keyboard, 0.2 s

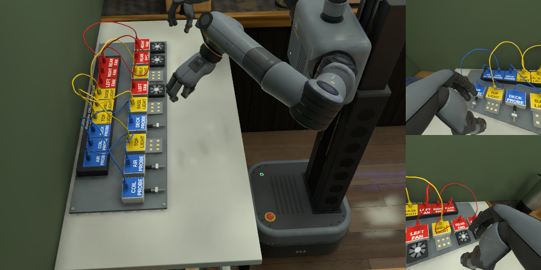R -78 817 1262, -18 96 -19, -75 -1 66, 46, tips 17 16 124, 26 78 125, 6 78 125, -13 41 67. L -61 813 922, -22 96 18, 69 2 72, 47, tips 17 -15 124, 26 -79 125, 6 -79 125, -13 -40 67. Base. Camera 1040, 0 74 67, 100 0 0

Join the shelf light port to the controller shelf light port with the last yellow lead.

esc
